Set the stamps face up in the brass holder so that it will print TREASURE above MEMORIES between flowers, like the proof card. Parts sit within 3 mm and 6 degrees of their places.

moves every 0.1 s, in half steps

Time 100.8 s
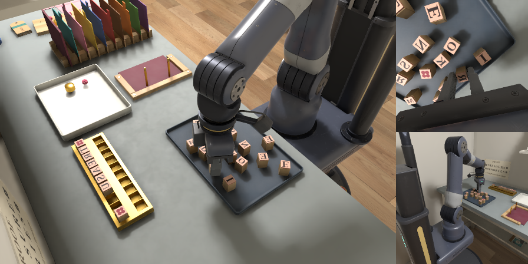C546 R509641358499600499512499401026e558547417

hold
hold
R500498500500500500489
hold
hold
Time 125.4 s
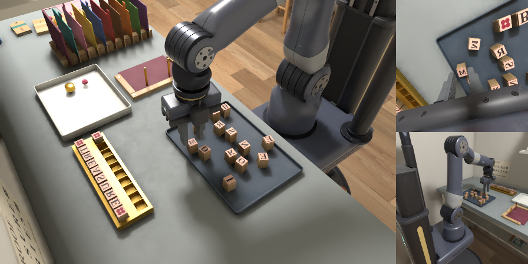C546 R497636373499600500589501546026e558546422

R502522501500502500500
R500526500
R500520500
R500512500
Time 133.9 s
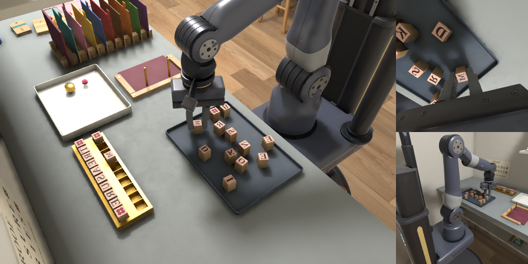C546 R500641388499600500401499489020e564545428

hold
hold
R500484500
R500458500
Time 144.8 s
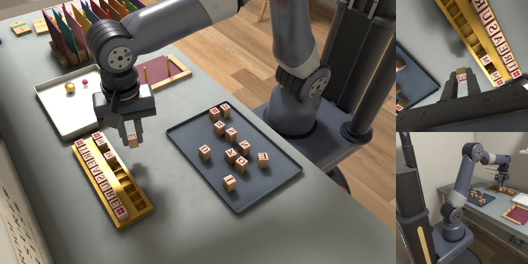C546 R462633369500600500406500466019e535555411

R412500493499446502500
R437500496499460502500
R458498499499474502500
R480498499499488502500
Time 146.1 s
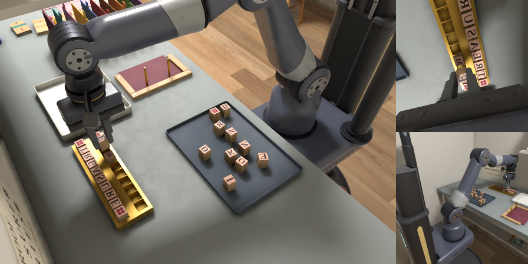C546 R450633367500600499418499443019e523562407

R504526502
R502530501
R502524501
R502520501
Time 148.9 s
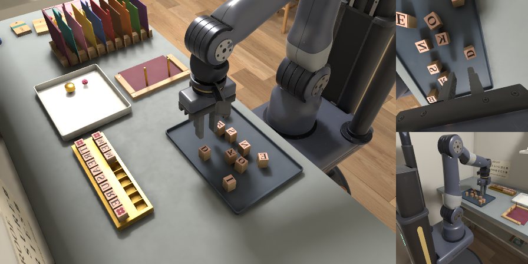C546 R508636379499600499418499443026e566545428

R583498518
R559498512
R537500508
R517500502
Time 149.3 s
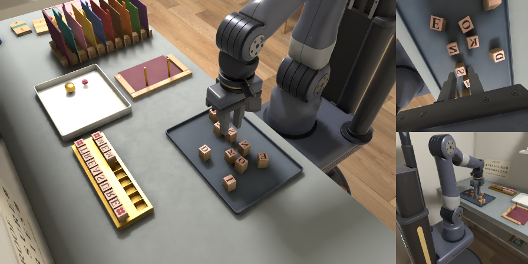C546 R519636381499600499418499443026e575545436

hold
hold
R499500502
R499502502
R499512502
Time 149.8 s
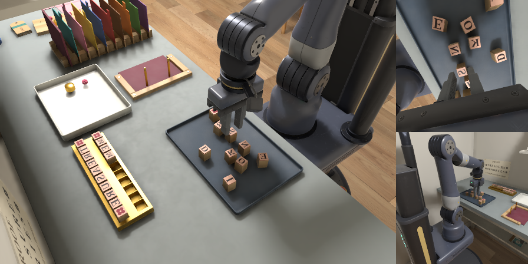C546 R519636381500600499418499443026e575545436

R500522500500502500500
R500524500
R500520500
R499512502
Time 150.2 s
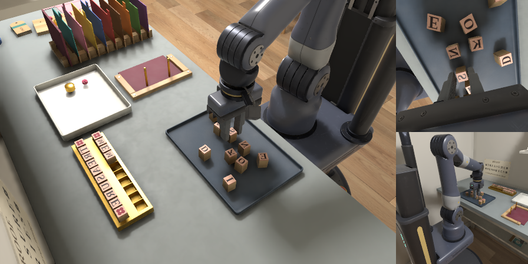C546 R519641381500600500417499444026e573545435

hold
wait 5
R497500501
hold
R500500500
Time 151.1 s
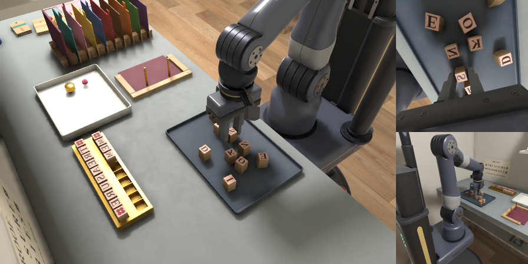C546 R519641381500600499417499444026e573545434

hold
R500500500500500500489
hold
hold
hold
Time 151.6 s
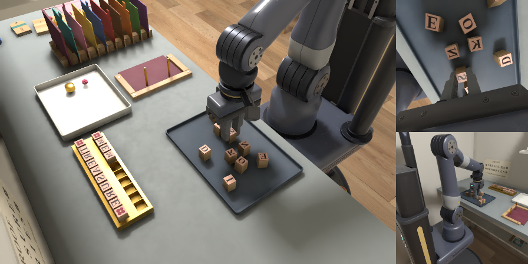C546 R519641381500600500417499444020e573545434

R499496502
R499472502
R500450500
R498454499500504500500
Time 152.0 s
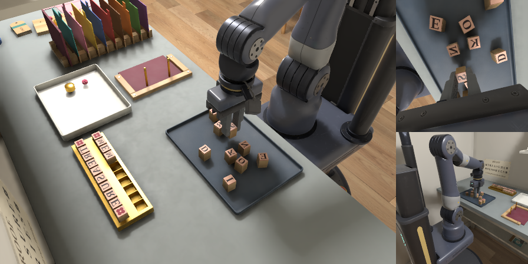C546 R519636381499600499417499444019e575545436

R494470495500512500500
R484488487500528500500
R473498479500546500500
R460500468500570500500
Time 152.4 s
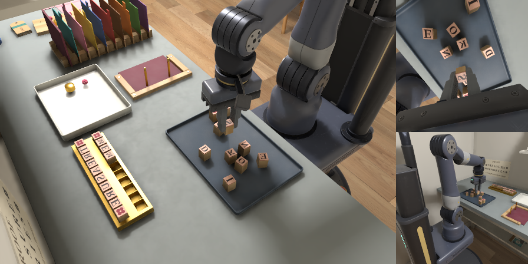C546 R516632378499600500407499463019e573545434

R450500461500586500500
R447502459500592500500
R448502457498594499500
R448502457498596499500
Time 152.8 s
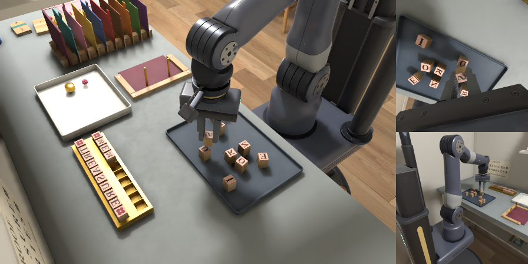C546 R505632369500600500404500529019e562546424

R448500457500596500500
R447500459500596500500
R447500459500596500500
R448502457500596500500
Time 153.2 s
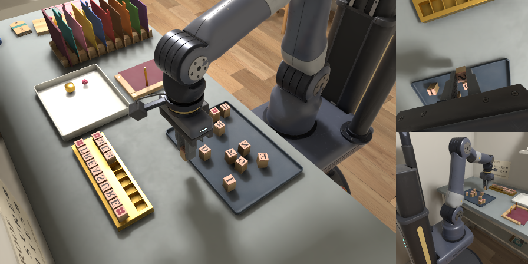C546 R493632360500600500448500585019e552549415

R448502457499594502500
R448500457499596502500
R448498457500596500500
R448500457500596500500
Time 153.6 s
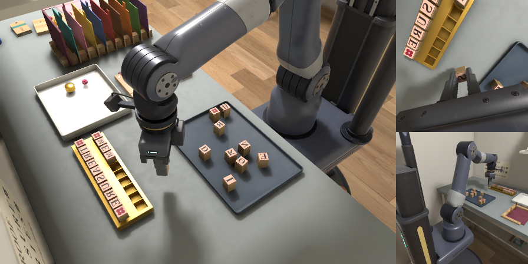C546 R481633350500600500517500599019e542554406

R449500460500594500500
R453500464499584502500
R462500469499572502500
R475498478500550500500
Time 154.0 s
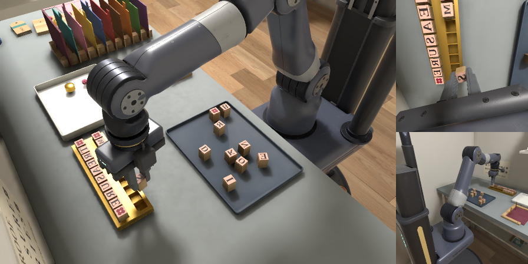C546 R471633342500600500572500570019e533560398

R482498486498532499500
R491498495497516501500
R497498501499506502500
hold
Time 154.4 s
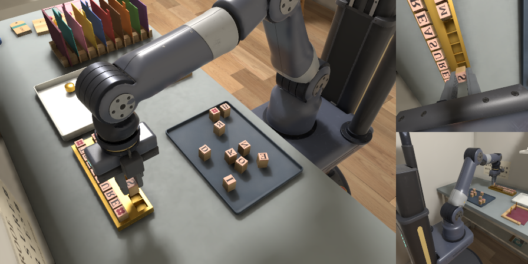C546 R469633340499600499582501558019e531562396

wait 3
R504498502
hold
hold
R501498503
hold
hold
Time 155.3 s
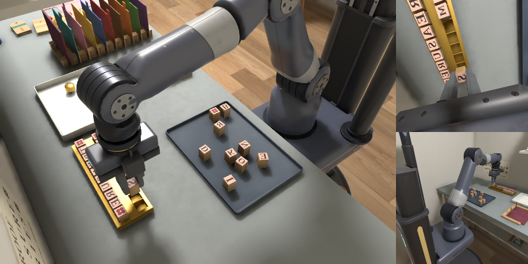C546 R469633340499600500582501558019e531562397

R501514503
R502528501
R502530501
R502524501
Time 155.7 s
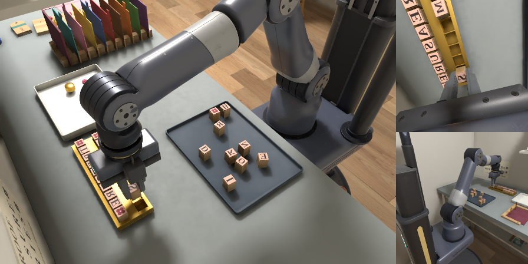C546 R469637340499600500582501558019e531562396

R501520503
R501516503
R501510503
hold
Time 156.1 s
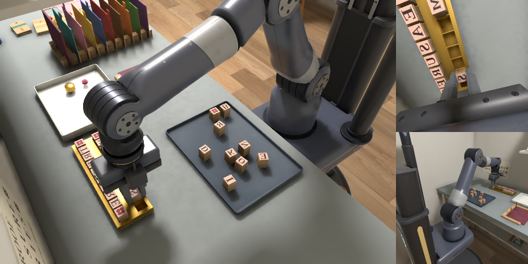C546 R469641340499600499582501558019e530563396

hold
R501500503500500500510
R501500503500500500507
hold
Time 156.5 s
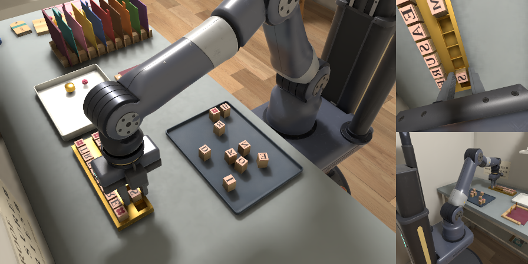C546 R469641340499600499582501558029e530563396

hold
R500488500
R500470500
R504464502
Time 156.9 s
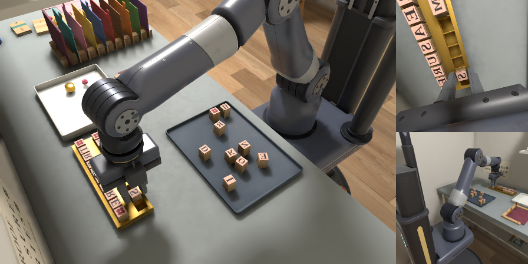C546 R469639340499600500582501558026e531563396

R509472505
R522486509500498500500
R543494518500496500500
R568498526500494500500
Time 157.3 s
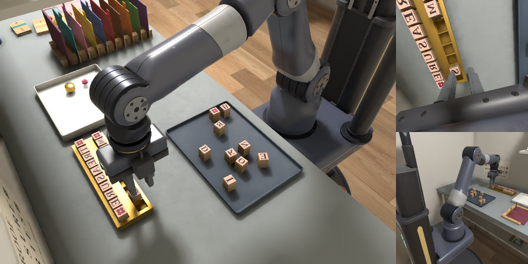C546 R474635342499600500581501559026e535559399

R590500535500492500500
R601500539500490500500
R605500541500490500500
R607502542501490498500
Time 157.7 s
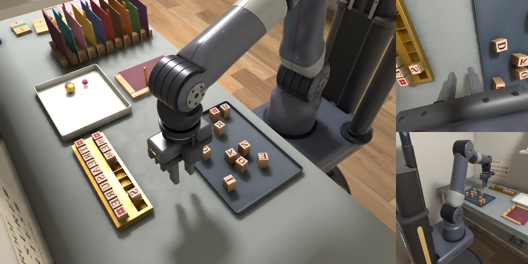C546 R492635348499600499577501564026e550550409

R605500541501488498500
R598500537501490498500
R585500532500492500500
R566498525500494500500
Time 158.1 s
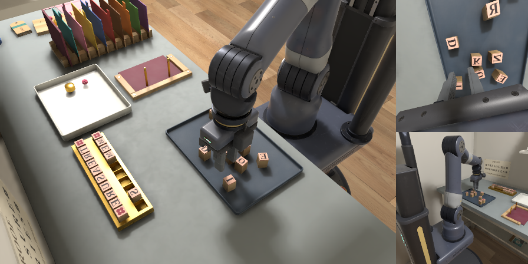C546 R517636357499600500571501570026e563546421

R547498518499496497500
R526500511499498497500
hold
hold
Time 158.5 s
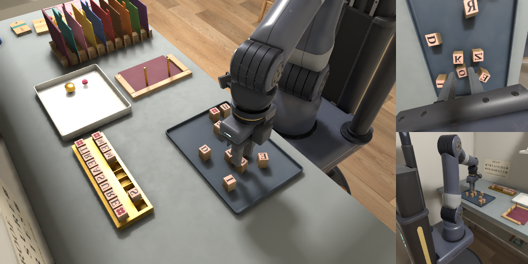C546 R523636360499600499570501571026e566545426

R500498500
hold
R500506500500498500500
R500518500
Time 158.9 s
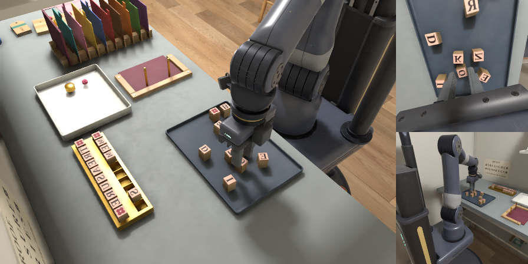C546 R523637360500600499569501572026e566545425

R502524501
R502522501
R500516500
hold
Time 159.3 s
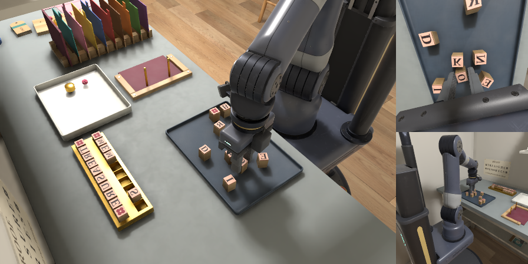C546 R524641359500600499569501572026e565546424

R499500502
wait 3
R500500500
R498500499
hold
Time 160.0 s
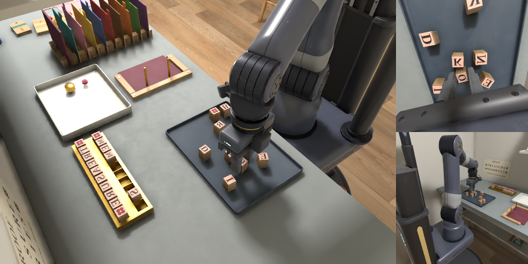C546 R523641359500600499569501572026e565546423

hold
hold
R499500502500500500489
hold
hold
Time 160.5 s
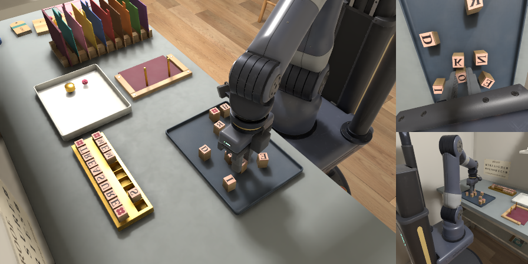C546 R523641359500600499569501572020e565546423

hold
R502484501
R502458501
R497450501
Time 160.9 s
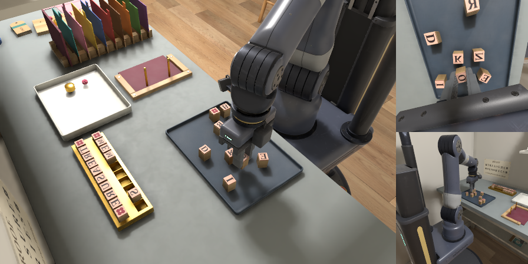C546 R523636359499600499569501572019e566545425

R490462502
R477480501500502500500
R457492500500504500500
R433500499500506500500
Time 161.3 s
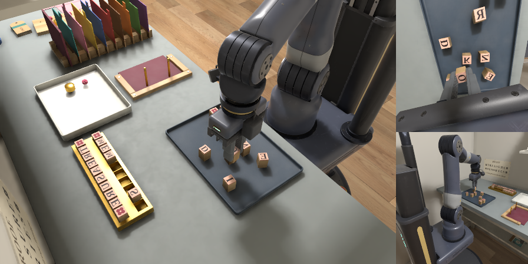C546 R517632359500600499571501571019e565546424

R408502500500508500500
R393502499500508500500
R390504499500508500500
R390502499501508503500
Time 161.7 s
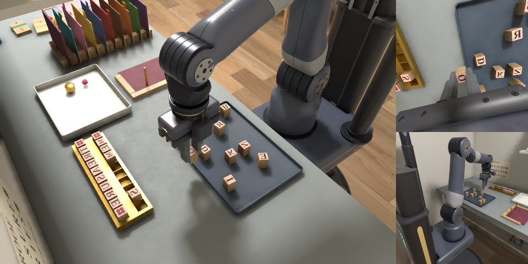C546 R494632359501600499575500566019e554548416

R390502499501510503500
R392502500499510502500
R394502501500508500500
R399500500499508502500
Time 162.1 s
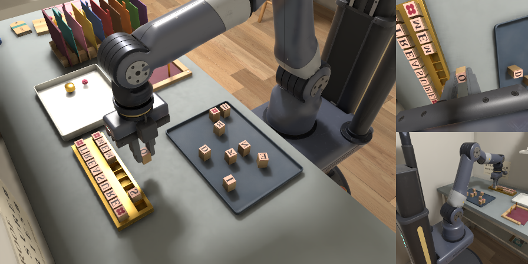C546 R470633359500600500579500561019e538554408

R412500500499508502500
R432498501
R453498500500504500500
R473498500
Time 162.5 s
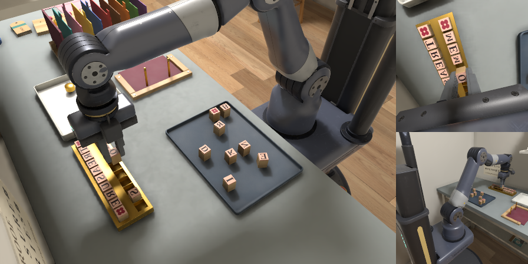C546 R456633358500600500582500557019e527561404

hold
hold
hold
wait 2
R504498502
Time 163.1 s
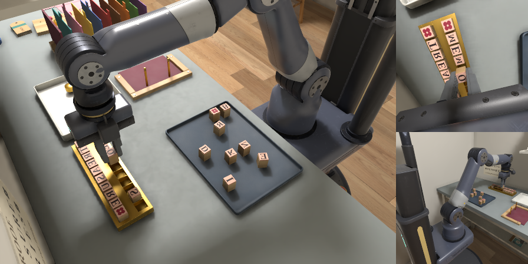C546 R456633358500600500582500557019e526562404

hold
hold
hold
R501514503
R499528502
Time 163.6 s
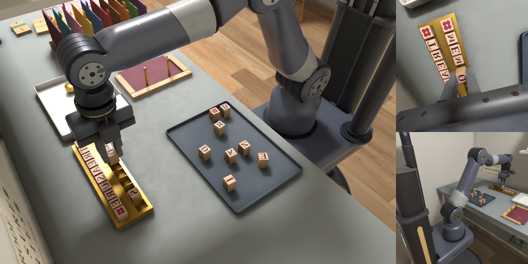C546 R456633358500600499582500557019e526562404

R499530502
R501524503
R501522503
R502518501
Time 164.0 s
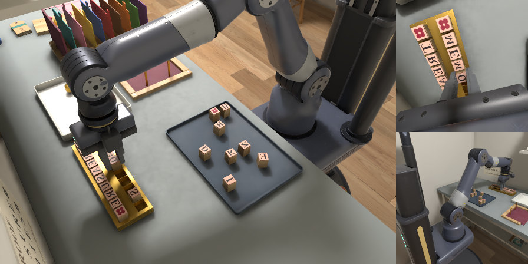C546 R456640359500600500582500557019e525562403

hold
hold
hold
R500500500500500500510
R500500500500500500507
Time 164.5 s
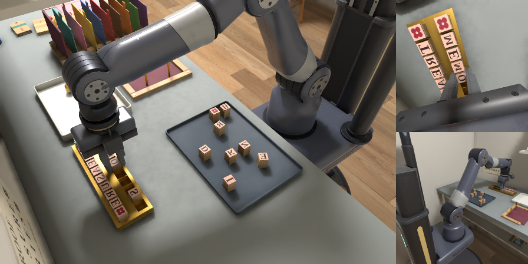C546 R456641358500600500582500557021e525563403

hold
R501498503
R501488503
R501470503
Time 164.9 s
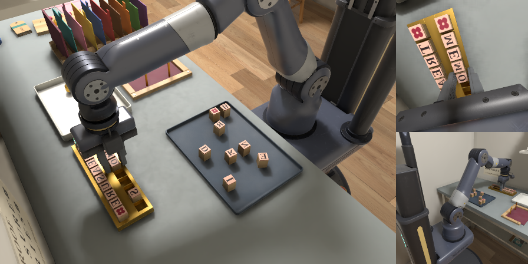C546 R456640358500600500582500557026e525563403

R504464502499498502500
R509474505500494500500
R525486513500480500500
R544494523500462500500
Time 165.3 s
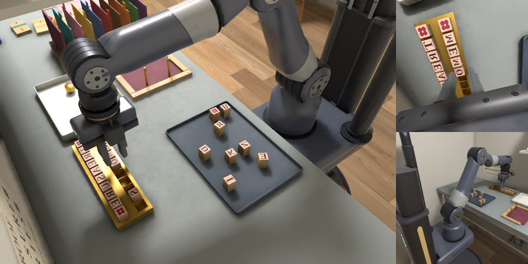C546 R458635360500600500578500563026e528560405

R572498535500440500500
R595500547500420500500
R611500555500406500500
R613500556500402500500
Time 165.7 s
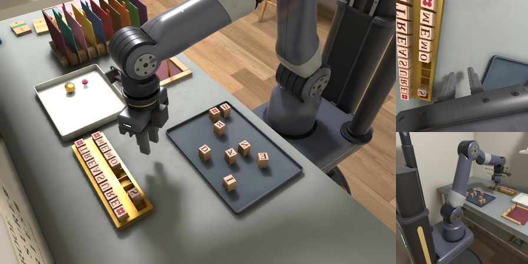C546 R477635369499600500532501595026e544551414

R613500556500402500500
R613500556500402500500
R604500551501410498500
R590500544501422498500
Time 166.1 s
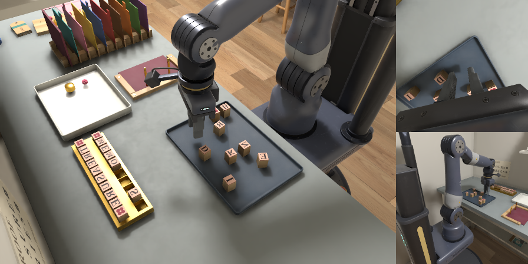C546 R501636381499600499461500592026e565545428

R570500534501438498500
R549498523500458500500
R527498514500476500500
R509500505501490498500
